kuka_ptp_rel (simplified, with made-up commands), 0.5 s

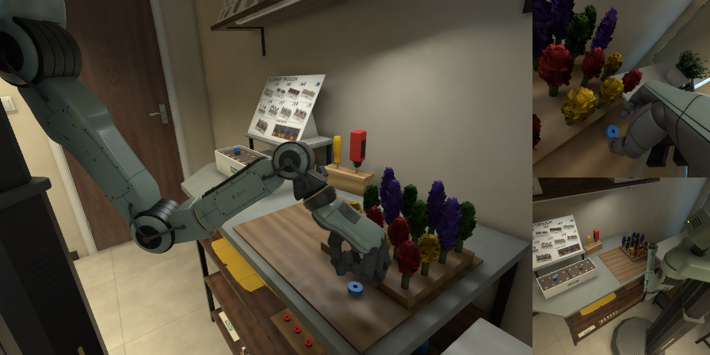R joints 83 19 103 -16 -88 23, 113 -600 55, 0 0 -100, -34 -94 0, 28, tips 19 24 148, 20 89 150, 8 53 89, -13 48 79. Torso joints 613. Base. Camera -368 -574 446, 89 27 -35, 27 -96 -8

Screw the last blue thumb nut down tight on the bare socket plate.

PTP_REL {A1 -0.20, A2 -1.52, A3 -2.28, A4 -0.71, A5 3.71, A6 1.44}
GRIP(18.5)
SET_thumb({thumb_x 0.1, thumb_y 4.3, thumb_z 0.0})
SET_index({index_x 0.2, index_y -5.8, index_z 0.0})
